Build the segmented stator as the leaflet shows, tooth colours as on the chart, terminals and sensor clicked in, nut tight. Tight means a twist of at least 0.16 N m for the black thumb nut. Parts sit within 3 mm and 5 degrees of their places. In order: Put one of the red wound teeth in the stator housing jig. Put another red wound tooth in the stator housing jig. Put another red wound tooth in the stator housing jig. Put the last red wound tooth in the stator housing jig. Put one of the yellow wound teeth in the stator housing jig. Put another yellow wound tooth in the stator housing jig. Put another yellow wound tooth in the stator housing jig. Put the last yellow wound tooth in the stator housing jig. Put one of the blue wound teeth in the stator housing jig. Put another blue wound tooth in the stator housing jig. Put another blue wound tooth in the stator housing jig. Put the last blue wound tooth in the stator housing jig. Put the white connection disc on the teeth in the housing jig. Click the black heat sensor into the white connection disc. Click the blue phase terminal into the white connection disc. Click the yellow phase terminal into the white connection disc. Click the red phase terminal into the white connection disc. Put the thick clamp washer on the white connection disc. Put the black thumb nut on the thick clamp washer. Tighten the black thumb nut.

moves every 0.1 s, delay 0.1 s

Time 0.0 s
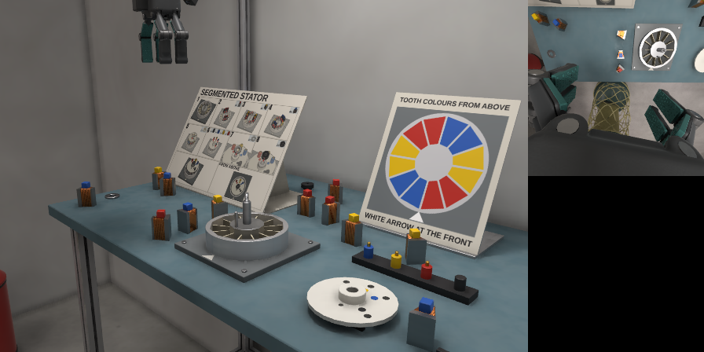C514 R453503484500600500548500413112e412388386

hold
B501500506
B505500520
R500500501 B510500537
R500501503 B513501552
B515501560
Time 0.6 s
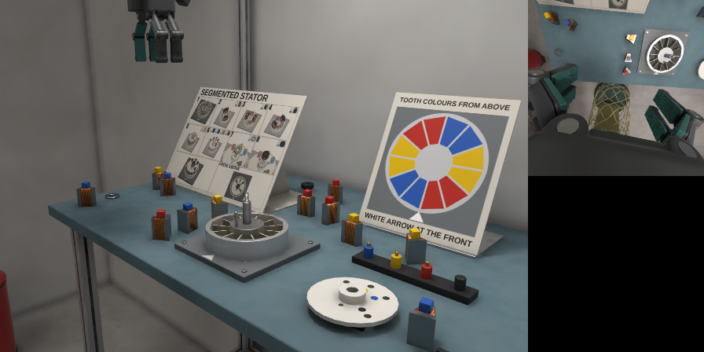C514 R445503497499600500557500418112e414387396

R498500501 B515501560
B514501553
B510500540
B506500522
R500499498
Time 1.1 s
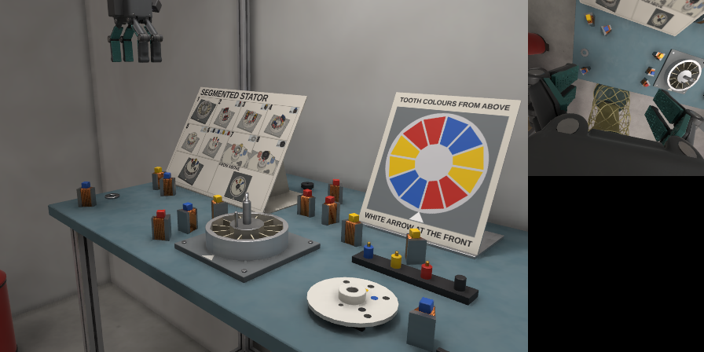C514 R429503519500600499570499429112e415388414

R501498498
hold
hold
hold
hold
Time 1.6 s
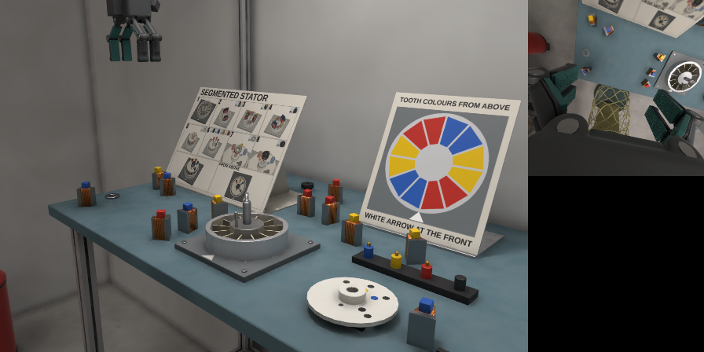C514 R429503519500600499570500429112e415388414

R500500499
hold
hold
R500500499500500500460
R502503494500500500460
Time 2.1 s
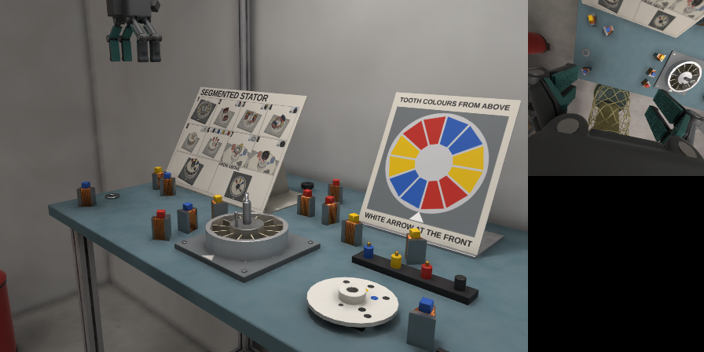C514 R430503518500600499570500429108e415387414

R506508488500498500460
R510519480500494500460
R514531474500489500462
R516541468500483500500
R516546466500478500500
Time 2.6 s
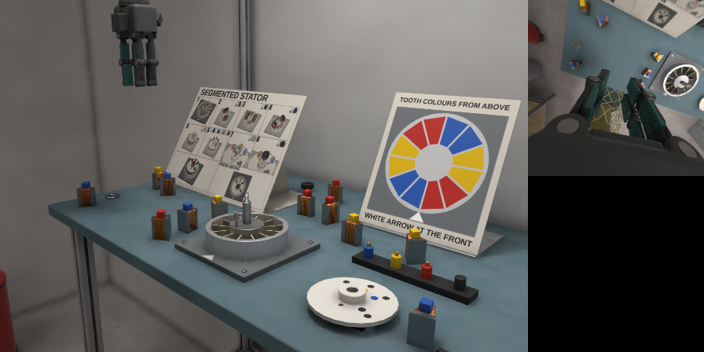C514 R436516507500600500581500441030e424388410

R515549466500476500500
R515549466500475500500e538513496
R515549467500475500500e537515497
R514549467500475499500e533516500
R513548468500477499500e529516504
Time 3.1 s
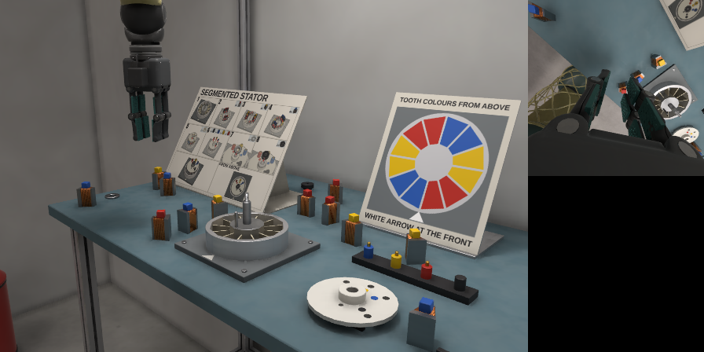C514 R444543489500600500599500484030e444395408

R511544472500481500500
R509538477500487500500
R508532482500493499500
R505523488500497499500
R502516494
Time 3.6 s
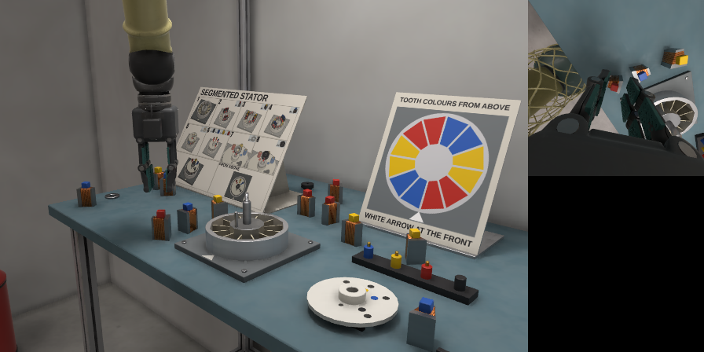C514 R449563477500600500600500506030e452402413

R501509498
hold
R500500500
hold
hold
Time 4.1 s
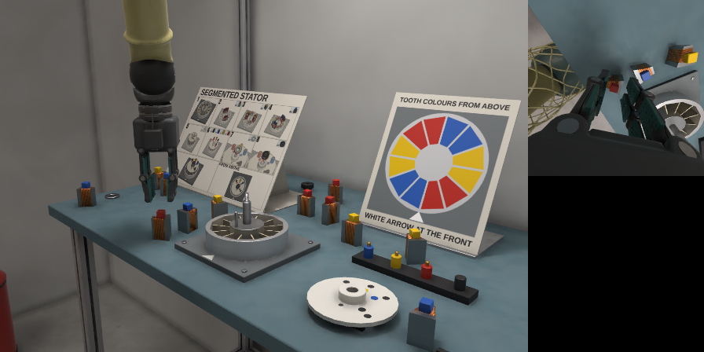C514 R450564477500600500600500506030e452403415

R500507501
R499513502500499500500
R499516501
R500515501
R500512500
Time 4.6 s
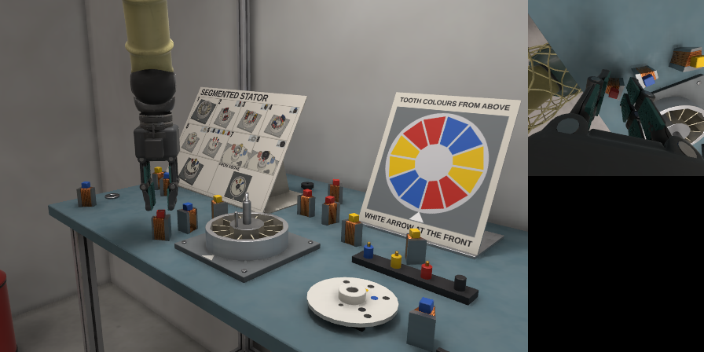C514 R450571477500600500600500507030e452407421

R500508500
hold
hold
R499500499
hold
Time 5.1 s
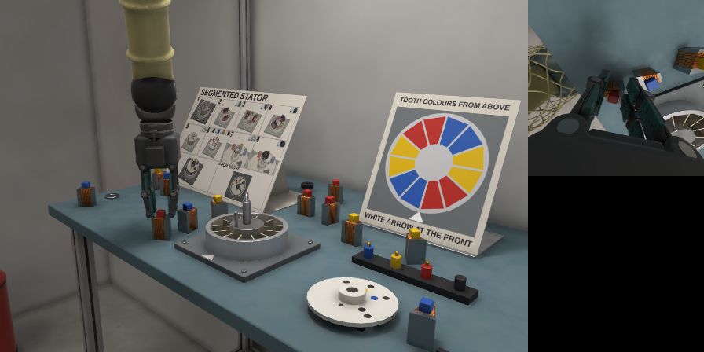C514 R450573477500600500600500507030e452408423

R500500500500500500470
hold
hold
hold
R500498500
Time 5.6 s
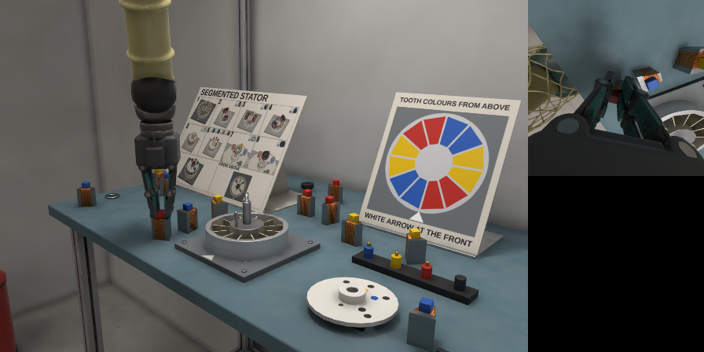C514 R450573477500600500600500507015e452408423

R501489499500501500500
R504478498500503500500
R514469492500513500500e502483468
R525466486500525500500e500481464
R533469482500535500500e495481468
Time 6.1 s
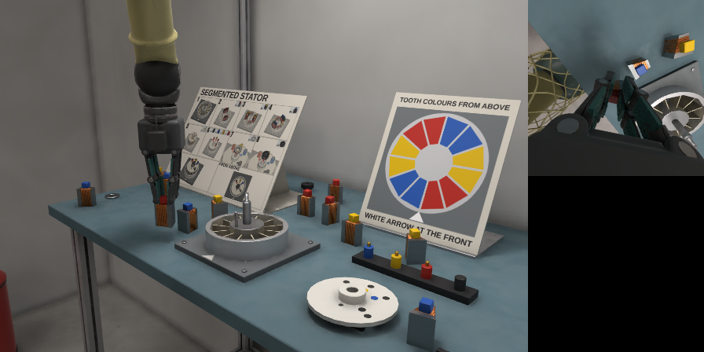C514 R456561474500600500599500487015e452401411

R536475479499541500500
R536480478499542500500
R537483477500542500500
R538486475500542500500
R538488474499542500500
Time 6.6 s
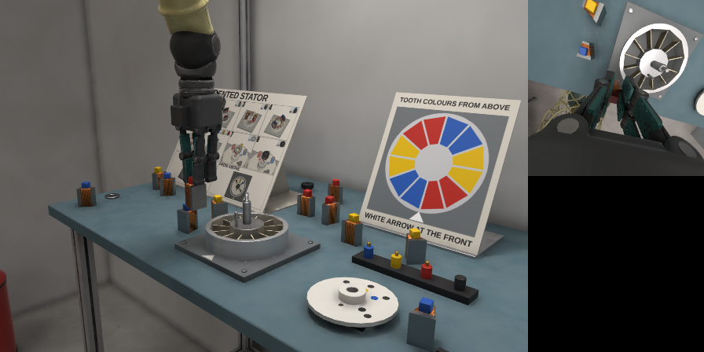C514 R476551462499600501561501421015e448394400

R538490473499542500500
R537491474499540499500e493496498
R533495476499530499500
R528499480499519499500
R519504487500509500500
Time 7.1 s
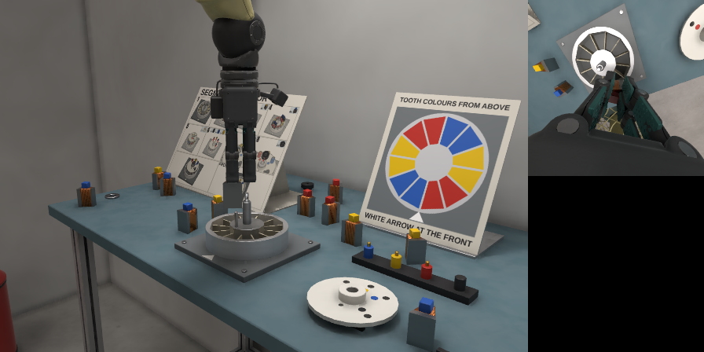C514 R495548449500600500503500400015e447392397

R510507494500503500500
R504506498
R501502500
hold
hold
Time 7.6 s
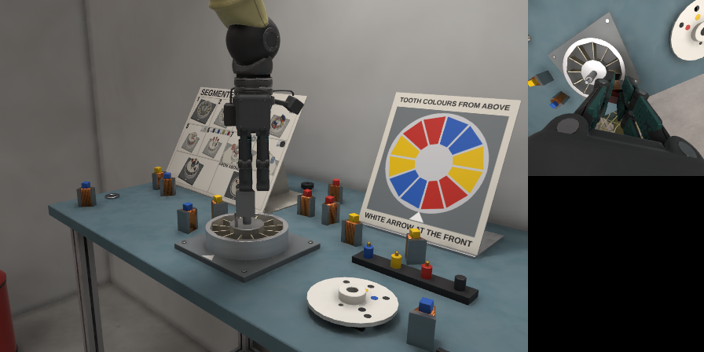C514 R498550447500600500500500400015e450394398

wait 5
R499499500
hold
hold
hold
R499504501
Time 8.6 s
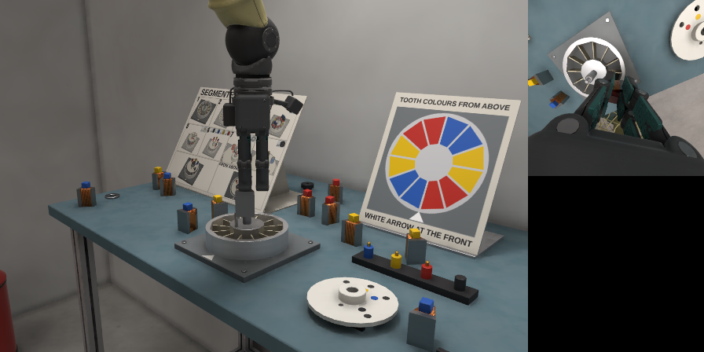C514 R498550447500600500500500400015e449394398

R499509501
R499512501
R499512501499500500500
R499512500
R499513500
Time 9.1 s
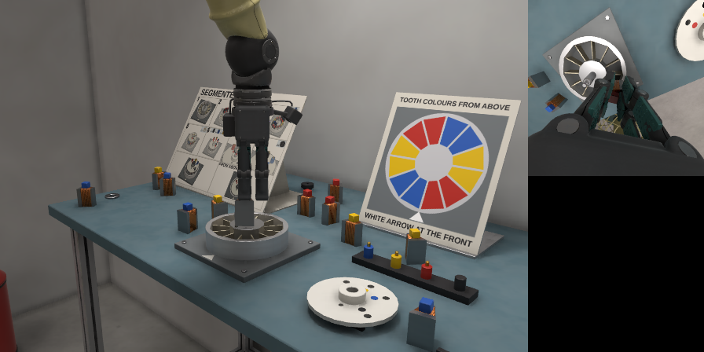C514 R497556448500600499500499400015e452397403

R500513500
R500512500
R499512500
R499512500
R499513500
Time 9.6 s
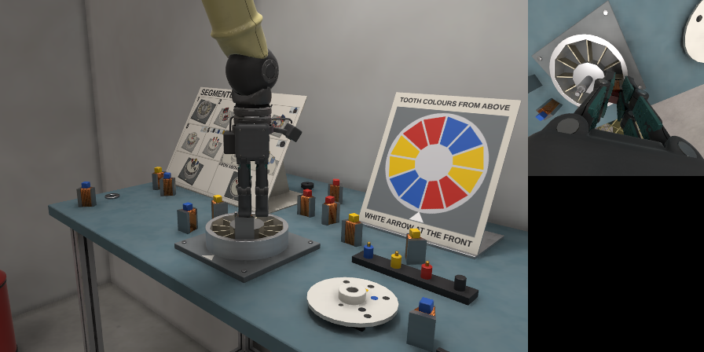C514 R497564448500600499500499400015e456401407

R499513500
R499510500
R499506500
R499503500
hold
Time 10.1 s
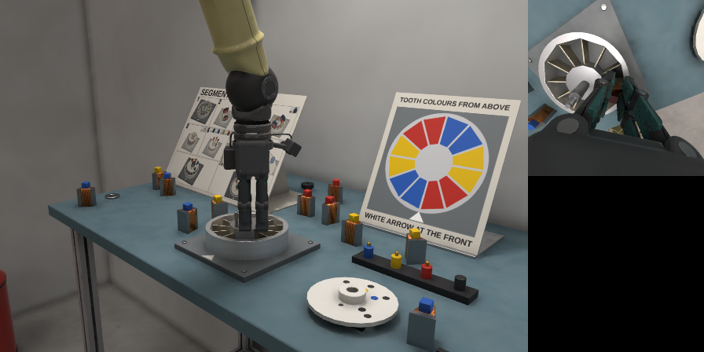C514 R497570448500600499500499400015e459404410

hold
hold
R499499500500500500514
hold
hold
hold
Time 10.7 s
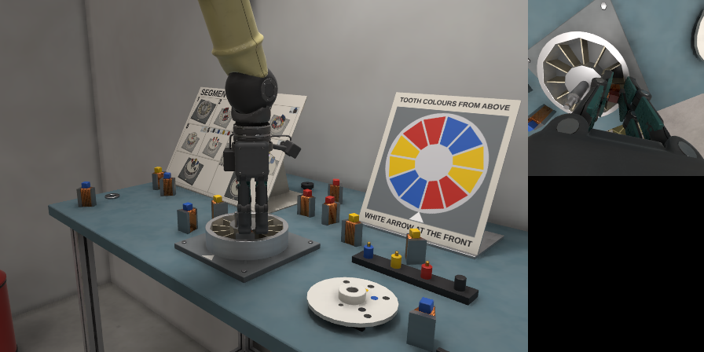C514 R497570448500600499500499400030e458404410

hold
hold
R500490500
R501480501
R508474505500499500500
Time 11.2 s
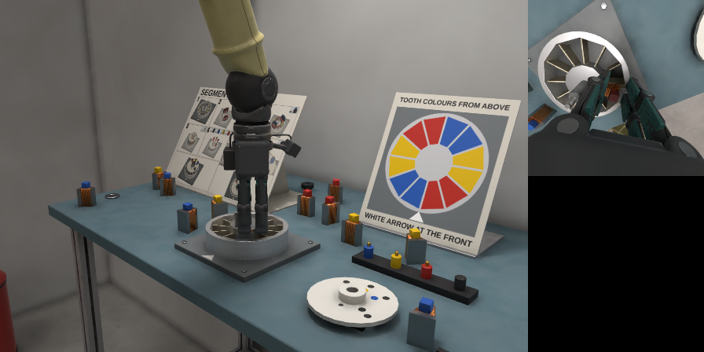C514 R497567448500600499500499400030e456402408

R517474511500497500500
R529478522500493500500e508501490
R538482533500488500500
R541487541500485500500
R538493546500483500500
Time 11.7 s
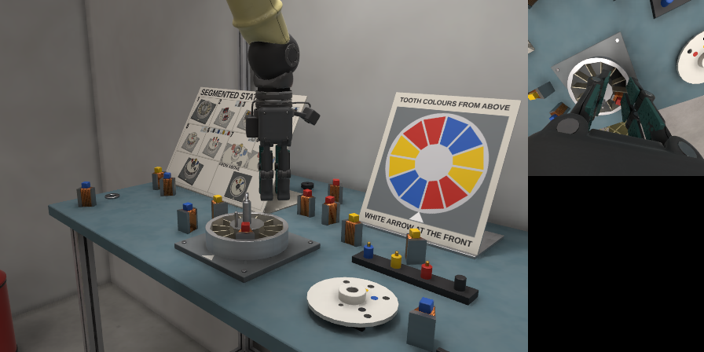C514 R511555459500600499514499401030e462404405

R533497550500482500500
R529500554501483500500
R524503556501483499500
R518506557501483499500
R511509555501484499500e515533526
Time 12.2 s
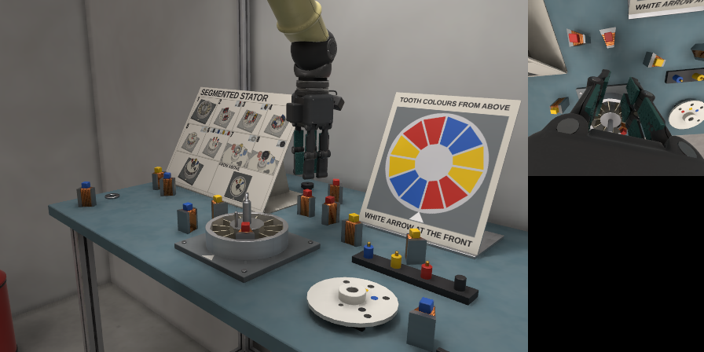C514 R527554488500600499545499411030e473420417

R507512550501487499500
R503514541501491500500
R500515532501495500500
R498515520
R498513509
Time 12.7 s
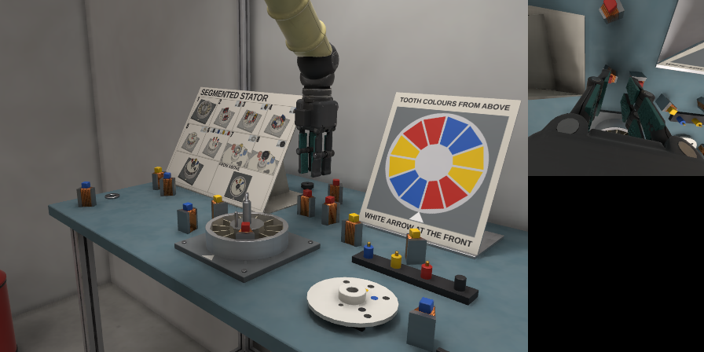C514 R529561510499600499560500420030e476434429

R499508502
hold
R499500500
R499500500
hold
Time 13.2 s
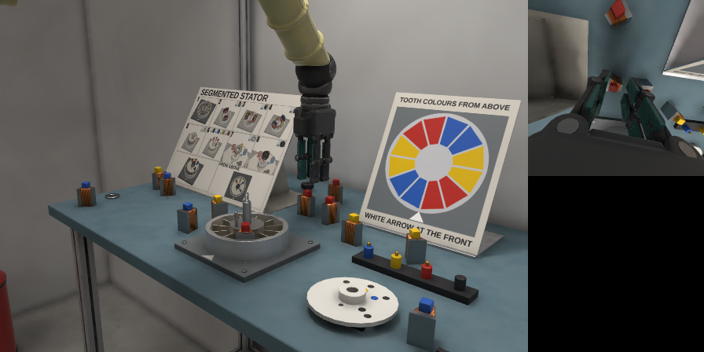C514 R529564511500600500560500420030e476435430

hold
hold
R500506501
R500513501
R500516501
R500516501
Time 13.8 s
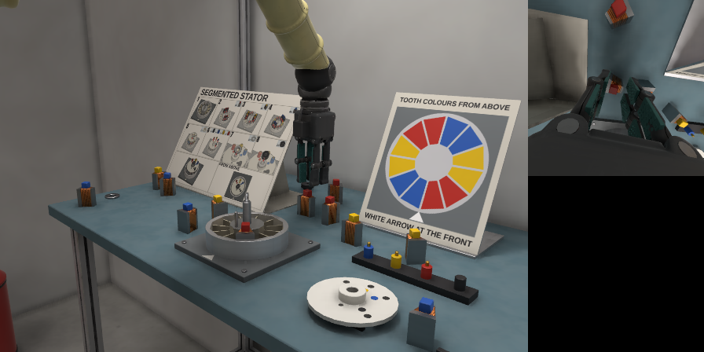C514 R529568512500600500560500420030e477438431

R499512500
R499508500
hold
hold
hold
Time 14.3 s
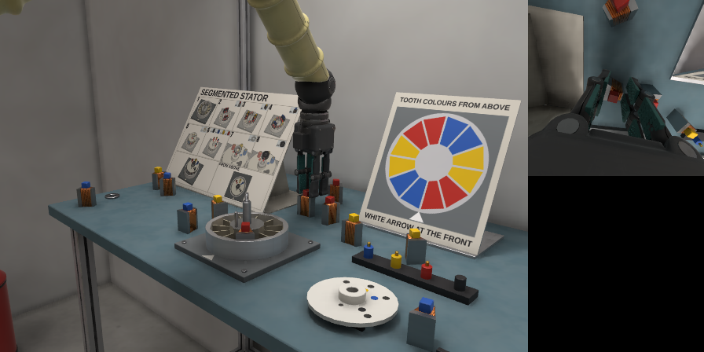C514 R529573512500600500560500420030e478440432

R500500500500500500470
hold
hold
hold
R498496499
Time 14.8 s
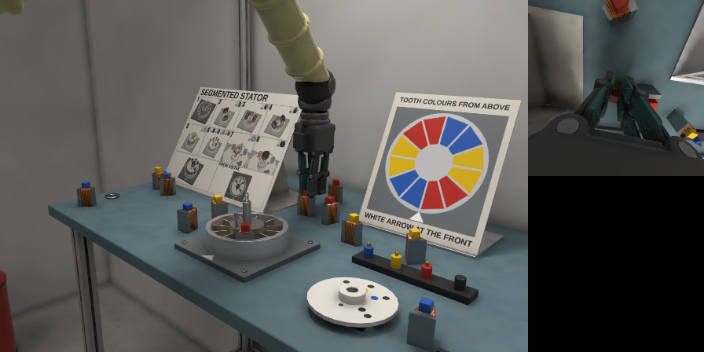C514 R529573512500600500560500420015e478440432

R497488497
R491480491500502500500
R483475481500507500500
R474474471500514500500
R468474463500521500500e474456482
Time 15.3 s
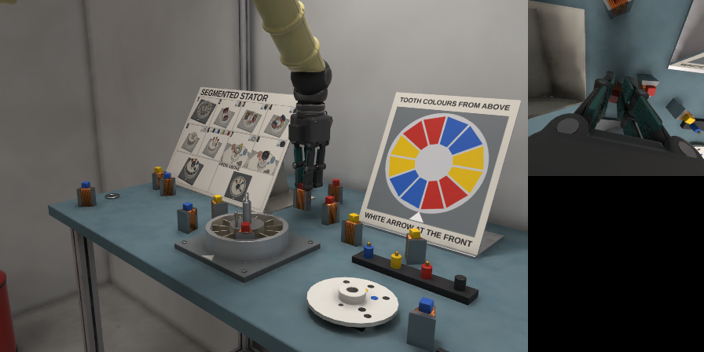C514 R524565506500600501554500416015e472428427

R464475458499525500500e468455481
R461477455499527501500e464457483
R463481457499525501500
R467485462499521501500
R472491469499515501500
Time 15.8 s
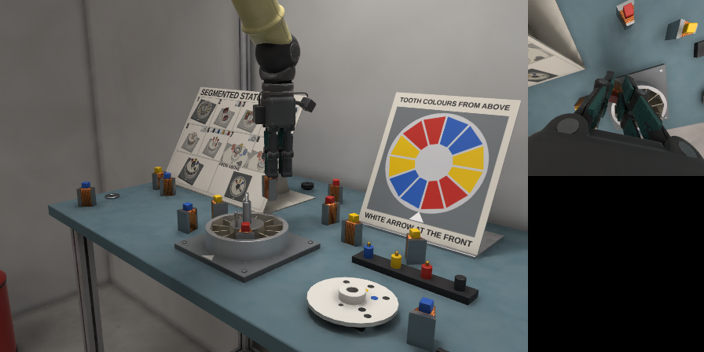C514 R505554483501600501512501401015e454406418

R478496476499508501500
R486502485500504501500
R493508493
R498510498
R500506500
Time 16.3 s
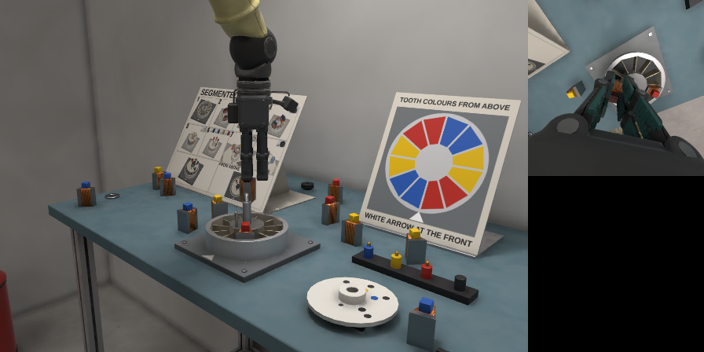C514 R497555474500600500500500400015e450403416

hold
hold
hold
hold
R500505500499500500500
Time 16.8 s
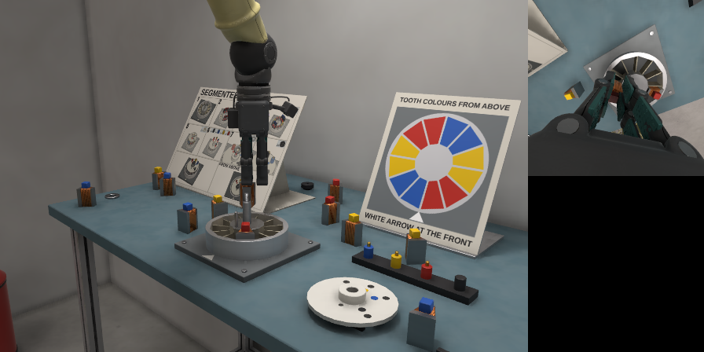C514 R497556474500600500500500400015e450403416

R500510499
R500513500
R500513500
R500513500
R500513499
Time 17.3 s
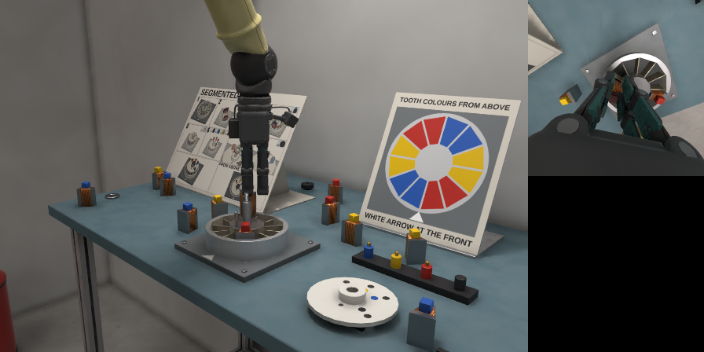C514 R497562474500600500500500400015e453407420

R500513500
R499513500
R499511500
R499507500
R500503499
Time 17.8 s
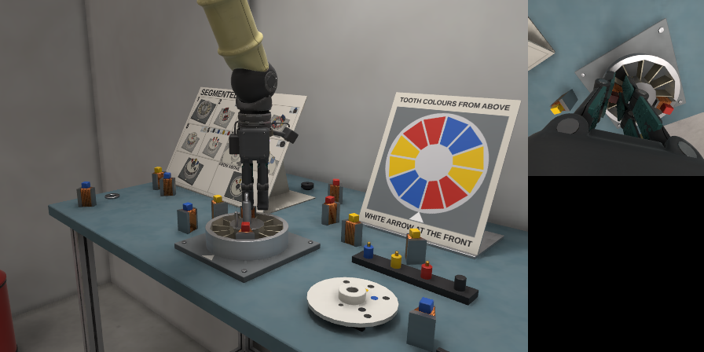C514 R497569474500600500500500400015e455411424

hold
hold
R500499500
hold
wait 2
R499500500500500500514
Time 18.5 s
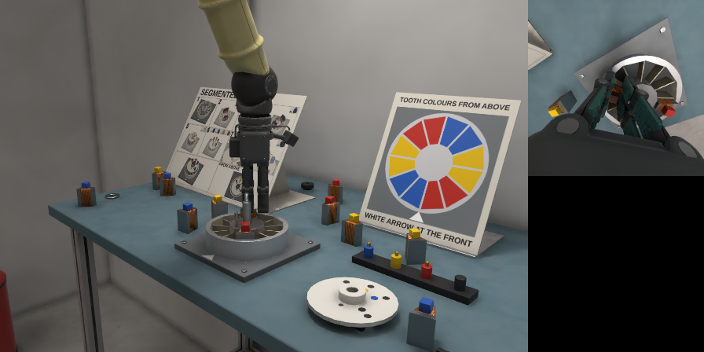C514 R497570474500600499500499400015e455411424

hold
hold
R500499500
hold
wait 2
R500491500
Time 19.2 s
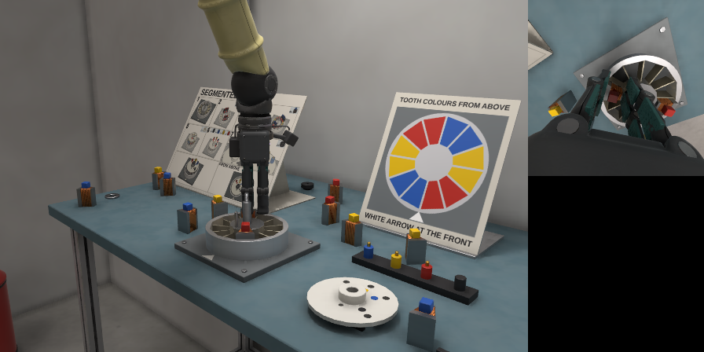C514 R497570473500600499500499400030e455411424

R502482501500499499500
R511478504500497499500
R522479508500494498500
R536483517500485496500
R546485527501474493500
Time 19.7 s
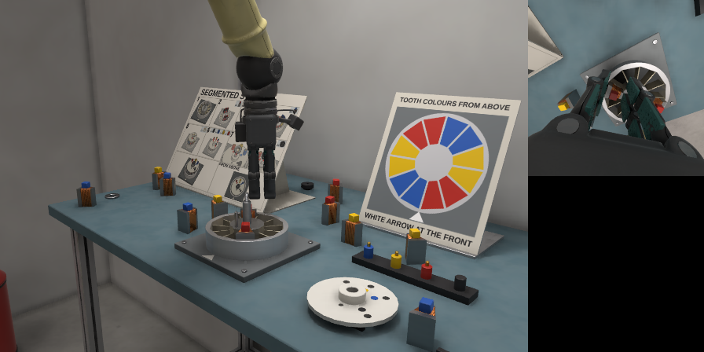C514 R504560476503600500508500400030e455408420

R548488535503465490500
R547490539505461489500
R543493542506459489500
R540496545508459490500e544527478
R535499549510459492500e553537472
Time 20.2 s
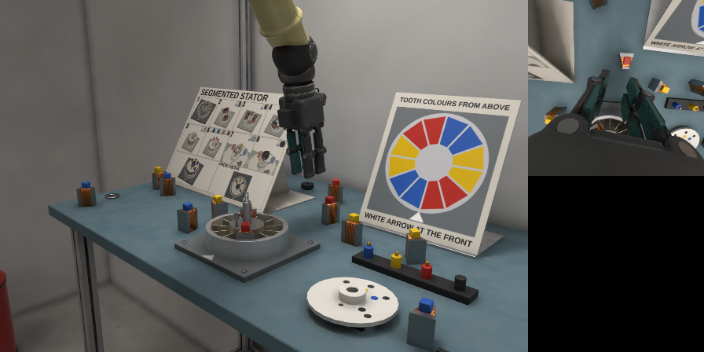C514 R529555497515598514569499428030e473419414

R532501550511460493500e556547471
R527505549511464495500
R522507547510469497500
R516509540508478498500
R511512532506487498500
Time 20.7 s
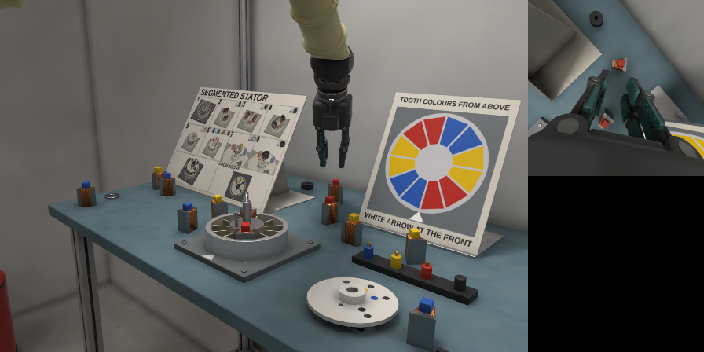C514 R543557523505592538599500485030e498446406

R504513522
R500512512
R499508505501500500500
hold
hold
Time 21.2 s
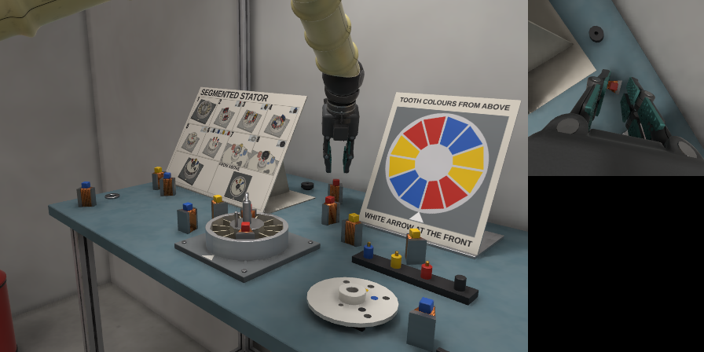C514 R546562531503591541600500492030e500454409

hold
hold
hold
R500504507500499500496
R500509512
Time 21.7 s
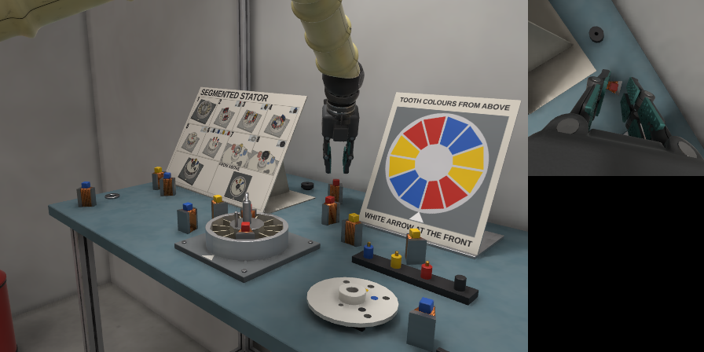C514 R546562531503591542600500492030e500455410

R499514512500499500500
R500514508
R500513503
R500509501
R499505500
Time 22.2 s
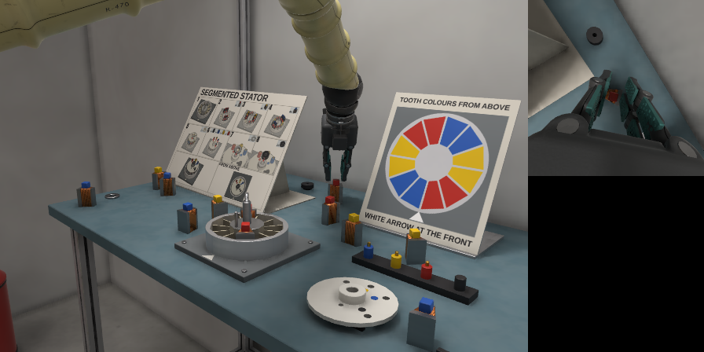C514 R546569535503591542600500494026e500461414

hold
hold
hold
R500500500500500500474
hold
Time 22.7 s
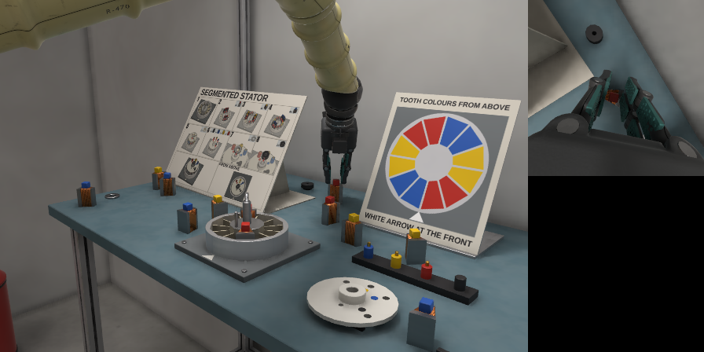C514 R546570535503591542600500494023e500461414

hold
R499499500
Re503503497
Re507508492
Re510513489
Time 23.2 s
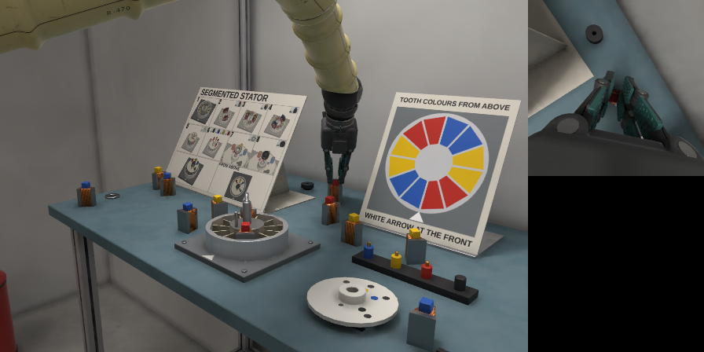C514 R545570535503591542600500494016e502462413

Re511515487
Re512518486
Re511518486
Re511520487
R499495499e509514488
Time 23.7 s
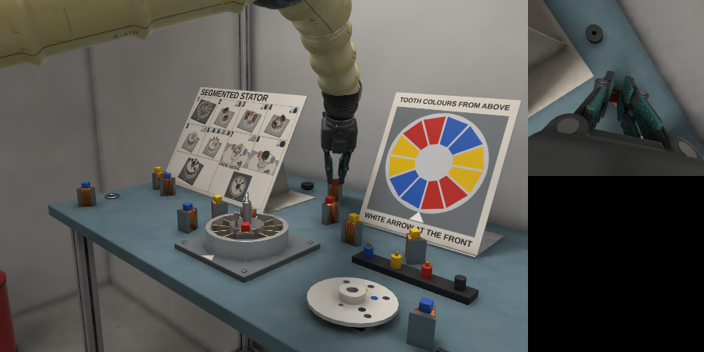C514 R545570535503591542600500494016e508472406

R497487497e504500489
R493479492500501500500
R487472483500504500500
R482471475500508500500
R480474471500513500500
